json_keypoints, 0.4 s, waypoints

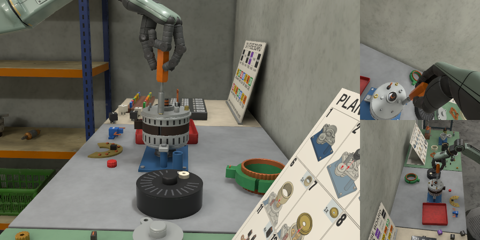R 570 -220 256, -1 0 -100, 70 -71 0, 18, tips 20 38 148, 30 77 150, 8 73 149, -13 49 74. Base. Camera 237 -950 323, 45 86 -25, 89 -46 2
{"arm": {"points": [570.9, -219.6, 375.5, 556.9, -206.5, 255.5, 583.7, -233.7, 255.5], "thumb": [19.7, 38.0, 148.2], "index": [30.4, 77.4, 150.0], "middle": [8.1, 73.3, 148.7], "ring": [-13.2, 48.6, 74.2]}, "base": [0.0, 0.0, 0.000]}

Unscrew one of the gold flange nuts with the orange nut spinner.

{"arm": {"points": [569.8, -220.5, 376.6, 558.5, -218.7, 256.6, 581.5, -223.2, 256.6], "thumb": [21.5, 53.9, 143.4], "index": [29.4, 66.4, 147.0], "middle": [8.0, 68.6, 147.0], "ring": [-13.2, 49.5, 70.2]}}
